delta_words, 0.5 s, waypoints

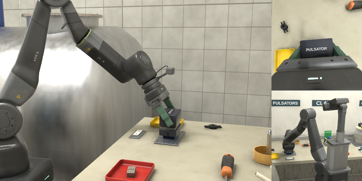R 127 295 1076, 53 83 -17, -31 0 -95, 95. Camera 367, 0 18 98, 100 0 0

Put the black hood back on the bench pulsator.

R down 13 tipaway 0 close 10
